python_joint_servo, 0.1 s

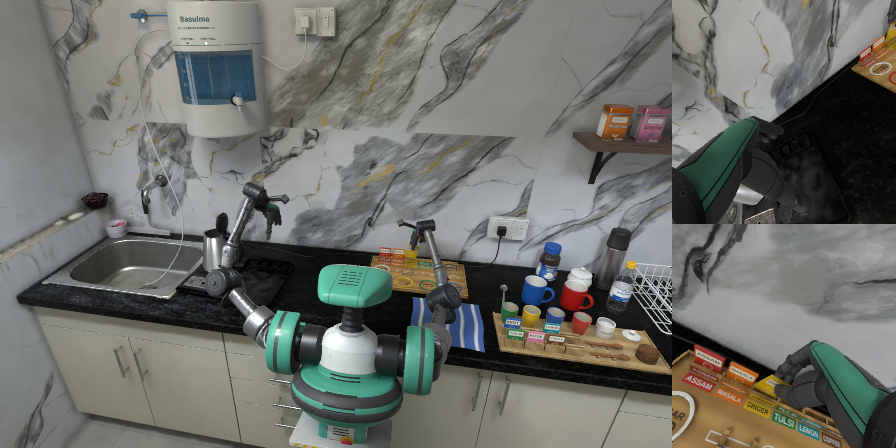R joints 110 17 -47 45 48 -73 24, 816 -170 103, 14 16 -98, 99 -5 13, 1, tips 15 40 125, 24 55 126, 6 56 125, -10 42 58, -22 41 52. L joints 144 61 -61 85 86 -115 22, 491 365 307, 0 0 -100, -100 0 0, 96, tips 15 12 123, 21 -106 124, 4 -106 125, -13 -107 122, -28 -104 102. Torso joints 87. Base. Camera -797 -144 1010, 88 18 -45, 20 -98 -1
right.servo_j([1.925, 0.293, -0.820, 0.784, 0.836, -1.281, 0.415])
right.gripper.move(0.001)
right.move_thumb(0.015, 0.040, 0.125)
right.move_index(0.024, 0.055, 0.126)
right.move_middle(0.006, 0.056, 0.125)
right.move_ring(-0.010, 0.042, 0.058)
right.move_little(-0.022, 0.041, 0.052)
left.servo_j([2.514, 1.070, -1.069, 1.481, 1.493, -2.009, 0.386])
left.gripper.move(0.096)
left.move_thumb(0.015, 0.012, 0.123)
left.move_index(0.021, -0.106, 0.124)
left.move_middle(0.004, -0.106, 0.125)
left.move_ring(-0.013, -0.107, 0.122)
left.move_little(-0.028, -0.104, 0.102)
torso.move(0.087)
base.move(0.000, 0.000, 0.000)

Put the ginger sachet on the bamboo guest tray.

right.servo_j([1.910, 0.305, -0.821, 0.801, 0.831, -1.278, 0.419])
right.gripper.move(0.000)
right.move_thumb(0.017, 0.049, 0.122)
right.move_index(0.023, 0.050, 0.124)
right.move_middle(0.006, 0.052, 0.124)
right.move_little(-0.021, 0.040, 0.053)
